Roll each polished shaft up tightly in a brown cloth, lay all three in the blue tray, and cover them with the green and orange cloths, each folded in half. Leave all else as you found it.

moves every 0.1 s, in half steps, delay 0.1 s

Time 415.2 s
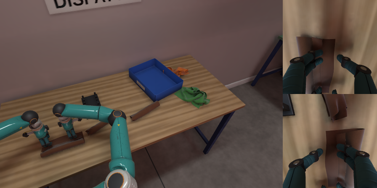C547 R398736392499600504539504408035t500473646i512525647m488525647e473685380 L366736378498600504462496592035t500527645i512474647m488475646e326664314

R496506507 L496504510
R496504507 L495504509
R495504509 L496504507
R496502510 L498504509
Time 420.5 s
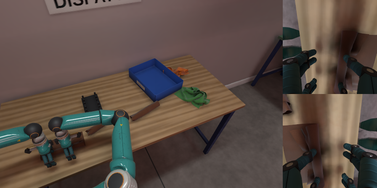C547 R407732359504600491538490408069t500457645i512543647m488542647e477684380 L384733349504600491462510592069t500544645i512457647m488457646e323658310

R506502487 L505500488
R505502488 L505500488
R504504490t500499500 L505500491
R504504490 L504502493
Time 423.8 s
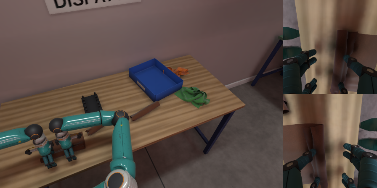C547 R407733359504600491538490408070t500456646i512543647m488542647e477686380 L384734349504600491462510592070t500544645i512457647m488457646e323659310

R506498484 L506496487
R506498484 L505496486
R508498485 L505498486e503488497
R506500487 L505498488e500492497
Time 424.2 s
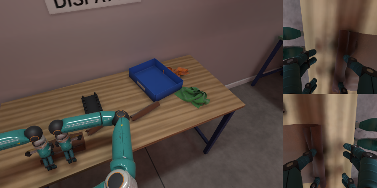C547 R408732356504600491538491408069t500456646i512543647m488542647e477685380 L385733346504600491462510592069t500544645i512457647m488457646e322658309

R505500488e502496501 L505498491e500496497
R504500490t500499500 L504500490
R502500491 L502498491
R504502493 L502502494
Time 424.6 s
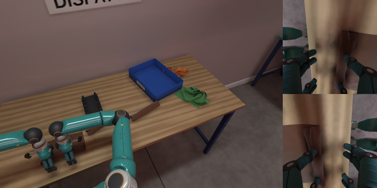C547 R409732353504600491538491408069t500457646i512543647m488542647e477684380 L386733343504600491462510592069t500544645i512457647m488457646e323657309

hold
hold
L500500500
hold
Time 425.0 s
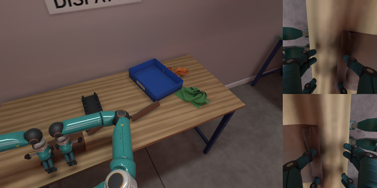C547 R409732352504600491538490408070t500456646i512543647m488542647e477685380 L386733343504600491462510592069t500544645i512457647m488457646e322657309

hold
hold
Rt500499500
hold
hold
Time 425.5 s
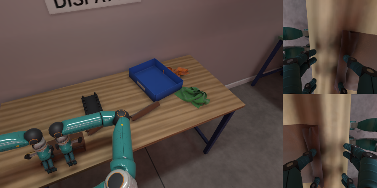C547 R409732352504600491538490408070t500456646i512543647m488542647e477685380 L386733343504599491462510592069t500544645i512457647m488457646e322657309

hold
R499496502t500503500i500497500m500497500 L499494502t500496500i500503500m500504500
R499490502500500500500t500512500i500488500m500488500 L499488502502500501500t500488500i500512500m500512500
R497484503502500501500t500512500 L499484504t500488500m500512500
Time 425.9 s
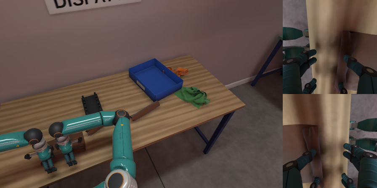C547 R409732352504600491538490408070t500456645i512543647m488542647e477684380 L386733343504599491462510592068t500543645i512458647m488458646e322657309

R498482506t500512500i500488500m500488500 L499484504503500500500t500488500i500512500m500512500
R498486509502500501500t500512500i500488500m500488500 L496486507503500500500t500489500i500512500m500512500
R496492510504500501500t500503499i500497499m500498499 L494490510503500503500t500497499i500503499m500503499
R495494517t500506499i500494499m500495499 L492494515503500503500t500498500i500503500m500502500
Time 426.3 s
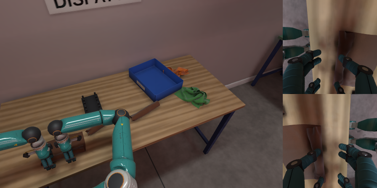C547 R409728354503600492538492408038t500472646i512527647m488527647e477682380 L385729344503600493462508592037t500527645i512473647m488474647e322655308

R494494522503500500500t500501500i500499500m500499500 L488494519t500498500i500501500m500501500
R493494529503500503500t500504500i500496500m500496500 L483496525503500500500t500494499i500505499m500504499
R492496533503500503500m500498500 L481496528504500501500t500500501i500501500m500500501
R491496537504500501500 L479496532t500497500i500503500m500503500
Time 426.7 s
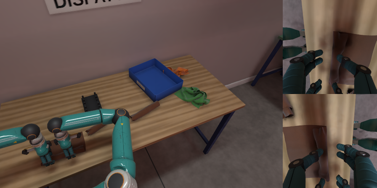C547 R408727359502600495538495408032t500475645i512524647m488524646e478681380 L383728349502600495462505592031t500524645i512476646m488476646e322655307

R491496540504500501500t500505499i500496499m500496499 L478496534503500503500t500500501
R491498540504500501500t500501500i500499500m500499500 L478500534504500501500t500497500i500502500m500502500
R491500537t500504499i500497499m500497499 L479500532504500501500t500499500m500501500
R491502537502500501500t500498501i500501501m500501501 L480502535t500501500
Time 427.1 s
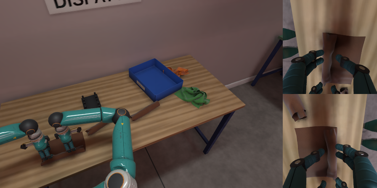C547 R406726368501600497538497408027t500478645i512522646m488522646e477681380 L378727356501600498462503592028t500523646i512478646m488477646e322656308

R490504539502500501500 L480504535t500501500
R491506540 L480506535502500501500
R491508540503500500500 L478506537
R490510539 L480508535e508506509
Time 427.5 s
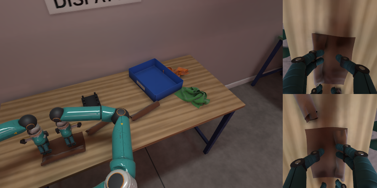C547 R404727376501600498538498408029t500477645i512523647m488523647e477681380 L373728364500600499462502592029t500524646i512478646m488477646e323658310

R490512536502500501500 L479512532e508506509
R491512532e496500499 L482512529503500500500
R493512526502500501500 L486512525
R493510520 L491510519
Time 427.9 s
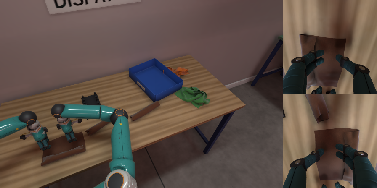C547 R402729384500600499538499408029t500477646i512523647m488523647e475682380 L369730371500600499462501592029t500524646i512478646m488477646e325659312

R497518513 L492518512
R496516510 L494516510502500501500
R498518509 L496518507
R498520506 L498520506
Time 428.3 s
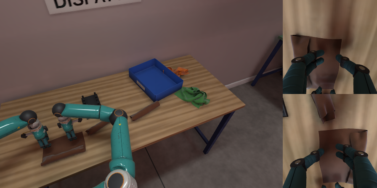C547 R401733387500600499538499408029t500477646i512523647m488523647e474684380 L368734374500600500462500592029t500524646i512478646m488477646e325662313

R497520503 L499520504
R499518502 L500518503
R500514500 L502514501
R500508500 L500508500
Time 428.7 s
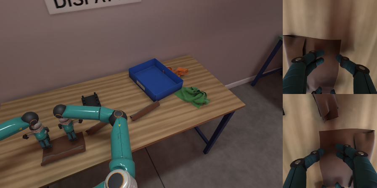C547 R400737387500600499538499407029t500477646i512523647m488523647e474686380 L368738374500600500462500592029t500524646i512478646m488477646e326664314

hold
hold
hold
R500502500 L500504500
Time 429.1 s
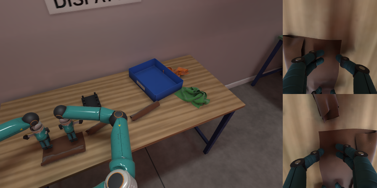C547 R400738387500600499538499408029t500477646i512523647m488523647e474686380 L368738374500600500462500592029t500524646i512478646m488477646e326664314

R500504500 L500506500
R500508500 L500508500498500499500
R500508500 L501510498
R500510500498500499500 L501512498
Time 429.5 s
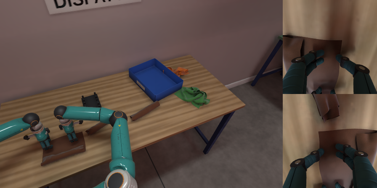C547 R400739387500600499538499408029t500477646i512523647m488523647e474687380 L368740374501600499462501592029t500524646i512478646m488477646e326665314

R501510498 L501512498
R501508498498500499500 L500508500497500500500
R500506500 L498506499
hold
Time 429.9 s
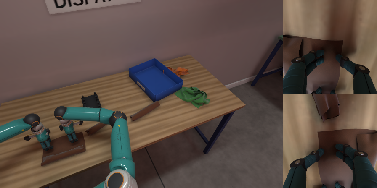C547 R400740387501600499538499408029t500476645i512523647m488523647e474687380 L368741374500600499462501592029t500524645i512478646m488477646e326666315

hold
R501506498t500504500i500495500m500496500 L500508497t500496500i500504500m500504500
R503506497t500505500i500494500m500495500 L501506496m500505500
R504506495m500495500 L502506494t500496500i500504500
R504506495t500505500i500494500m500495500 L501506493t500496500i500504500m500505500
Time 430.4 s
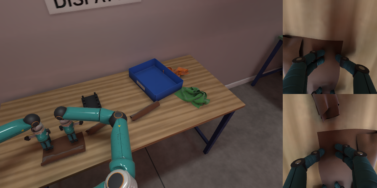C547 R400740387501600499538499408023t500480645i512519647m488520647e474687380 L368741374500600499462501592023t500521645i512481646m488481646e326666314

R503506497t500504500i500494500m500495500 L501506493t500496500i500504500m500505500
R503506497t500504500i500494500m500495500 Li500504500m500505500
R503506497t500504501i500494500m500494500 L501506496t500497501i500504500m500505500
R503506497t500504501i500494500m500494500 L501506496t500497501i500504500m500505500
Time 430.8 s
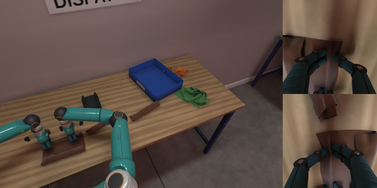C547 R401740386501600499538498408013t500484645i512513647m488515647e475687380 L368741373500600499462501592014t500517645i512485646m488486646e325665314

R503506497t500504501i500494500m500494500 L501506493t500497501i500504500m500505500
R503506497t500505500i500494500m500494500 Lt500496500i500505500m500505500
R503506497t500506500i500494500m500494500 L500506494t500496500m500505500
R503506497t500506500i500494500m500494500 L501506493t500496500i500505500m500505500
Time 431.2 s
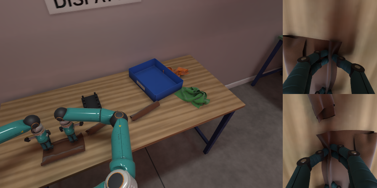C547 R401740385501600499538498408001t500490646i512507647m488510647e475687380 L369741372500600499462501592005t500512645i512490646m488491647e325665314

R503506497t500505500i500494499m500493499 L502506494t500496501i500505500m500505500
R503508497t500506499m500493499 L501506496t500497501i500505500m500505500
R503508497t500504498i500496498m500497498 Lt500496500i500505500m500505500
Rt500507496i500493497m500495497 Lt500499500i500505500
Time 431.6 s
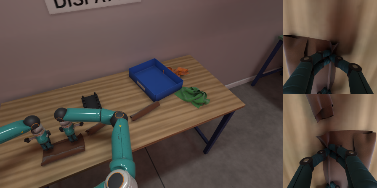C547 R401740384500600499538499408000t500492647i512504648m488505648e475687380 L369741371501600499462501592000t500509646i512494647m488496647e325665314

Rt500511495i500490496m500492496 Lt500498499i500502499m500502499
Ri500491496 Lt500494498i500504498m500505498
Rm500493497 Lt500490496i500506496m500507496
Li500507497
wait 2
R503504500 L500504497
R501502498 L500502497500500500500
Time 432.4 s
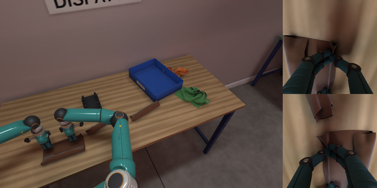C547 R401740384501600499538499408000t500492646i512504647m488505647e475687380 L369741371501600499462501592000t500508645i512495647m488496647e325665314

R503496497 L500496497
R503490497500500500500 L500488494
R503486497502500501500 L500484494
R503484497 L501482496502500501500
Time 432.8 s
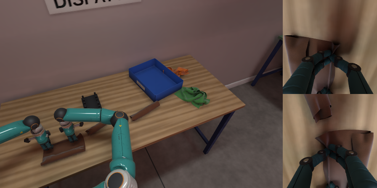C547 R402738383501600499538499408000t500493646i512504648m488505647e476687380 L369740370501600499462501592000t500508646i512495647m488496647e324664313

R503486497 L501484496
R503486497 L500484497
R501490498502500501500 L500488497
R501494498 L501492498m500508497
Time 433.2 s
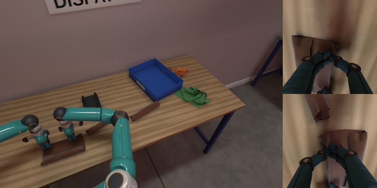C547 R402735383500600499538499408000t500493646i512504648m488505647e476685380 L370736370500600500462500592000t500508646i512495647m488496647e324662312

hold
R502498501
hold
R500500500
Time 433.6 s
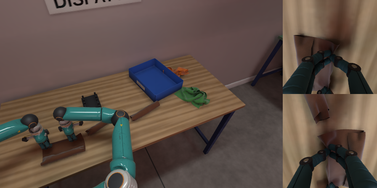C547 R402734383499600500538500408000t500493646i512504648m488505647e477685380 L370735369500600500462500592000t500508646i512495647m488496647e324662312

hold
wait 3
R501498498 L500496497
R503492497 L500492497
R503488497 L501488496
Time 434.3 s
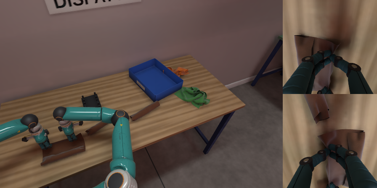C547 R402734382500600500538500408000t500493646i512504648m488505647e477685380 L370734369500600500462500592000t500508646i512495647m488496647e324661312

R502488494 L502488494
R504488493 L502486491
R504486493 L502484491
R505484491 L502484491
